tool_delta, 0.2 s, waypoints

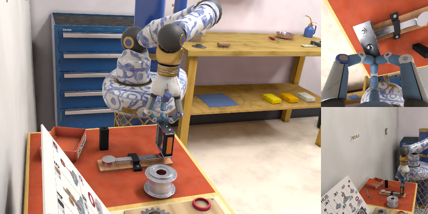R 44 439 927, 0 100 0, -87 0 49, 4, tips 0 -10 132, 9 6 132, -8 4 132. Base. Camera 555, 3 39 92, 100 -9 0

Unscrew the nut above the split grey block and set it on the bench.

R501500500500500443496t500505497i493493495m507497494 B500500500
